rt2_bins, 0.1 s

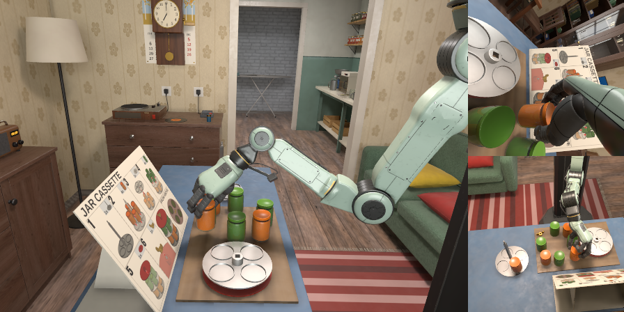R 675 -105 119, 36 -34 -87, 69 73 0, 49, tips 20 23 148, 31 92 150, 8 90 149, -13 49 74. Base. Camera 599 692 563, 0 -94 -33, -100 -1 2

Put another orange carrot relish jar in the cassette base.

0 125 118 142 128 128 128 179 128 128 128 128 128 128 128 128 128 128 129 127 128 128 128
